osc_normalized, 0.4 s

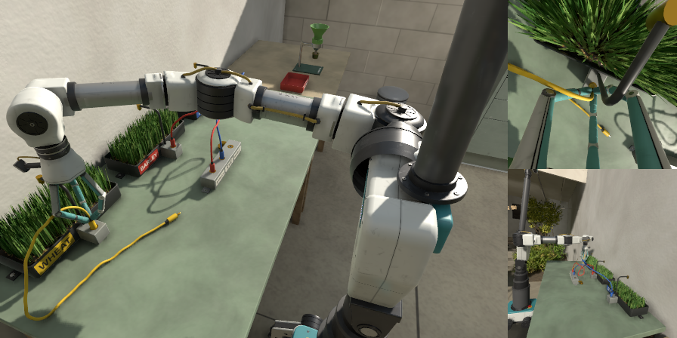R 688 64 79, -1 0 -100, -9 -100 0, 3, tips 0 -8 198, 6 5 198, -6 6 198. Base. Camera 138 393 666, 26 -72 -65, -94 -35 2

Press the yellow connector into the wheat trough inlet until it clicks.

[0.002, -0.001, -0.039, 0.000, 0.000, 0.000, 0.69, 0.000, 0.057, -0.028, -0.066, -0.037, -0.043, 0.068, -0.036, -0.044, 0.000, 0.000, 0.000]
